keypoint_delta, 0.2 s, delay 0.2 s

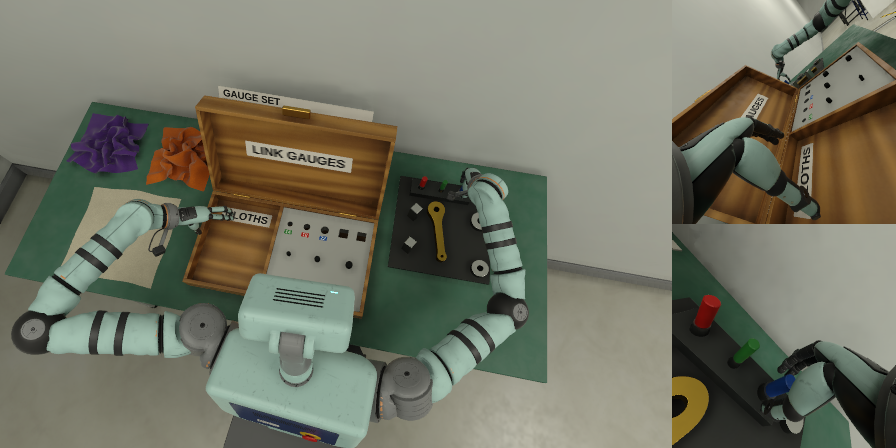R 376 1044 517, 0 100 0, 19 0 98, 40, tips 13 13 104, 18 66 106, 3 66 105. L -326 979 379, 24 97 9, -90 26 -36, 81, tips 13 10 103, 18 -89 104, 3 -90 105. Base. Camera 1107, 0 93 36, 100 0 0

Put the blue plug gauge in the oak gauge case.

R500500500503500514497500486t500507500i500489500m500492500 L500500500i500500500
